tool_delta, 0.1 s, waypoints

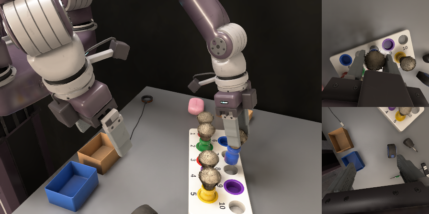R -104 303 393, 19 95 25, 77 1 -63, 94. L 183 404 521, 21 96 -15, -57 0 -82, 47. Camera 545, 0 53 85, 100 0 0

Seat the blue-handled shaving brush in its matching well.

R500500500500500500500 L500500497499500501490
